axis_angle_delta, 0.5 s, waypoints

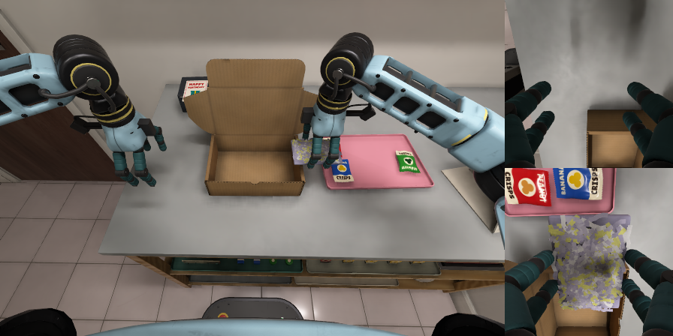R 476 -150 928, 0 -1 -100, -100 -2 0, 71, tips 19 -43 131, 19 45 131, -19 45 131, -19 -43 131. L 414 233 950, 0 -1 -100, 100 0 0, 78, tips 19 48 131, 19 -47 131, -19 -47 131, -19 47 131. Base. Head 1 55. Camera 126 1 1341, 58 1 -82, 1 -100 0

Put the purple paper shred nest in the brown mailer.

right position: 1.9 14.2 -3.5; rotation: 0.48 -0.04 -0.88 1.0; gripper: 5.6; thumb: 0.0 0.9 0.0; index: 0.0 -1.4 0.0; middle: 0.0 -1.5 0.0; ring: 0.0 1.4 0.0
left position: 0.0 0.1 0.0; gripper: 7.9; thumb: 0.0 0.0 0.0; index: 0.0 0.0 0.0; middle: 0.0 0.0 0.0; ring: 0.0 0.0 0.0
base: 0.0 0.0 0.0
